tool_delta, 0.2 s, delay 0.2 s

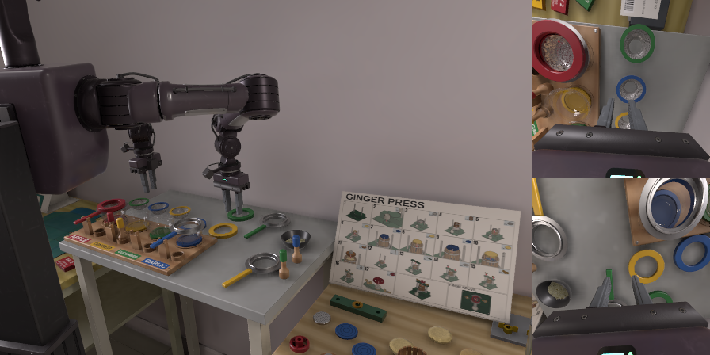R -138 532 1227, 0 100 0, -79 0 61, 37. L -461 522 1446, 1 100 0, 53 0 85, 24. Base. Camera 636, -2 33 94, 100 7 0

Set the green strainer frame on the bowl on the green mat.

R426466536500499503500 L500500500 B500500500
